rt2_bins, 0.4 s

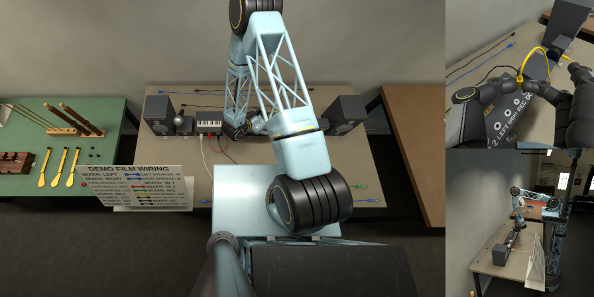R 541 -41 176, 51 -72 -47, -81 -59 1, 5, tips 0 -15 158, 30 95 176, 0 13 160, -30 95 176. Base. Head 0 69. Camera -4 204 1114, 36 0 -93, 0 -100 0

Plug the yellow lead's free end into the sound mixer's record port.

0 129 128 93 128 126 129 255 128 128 128 128 128 128 128 128 128 128 128 128 128 128 128 128 128
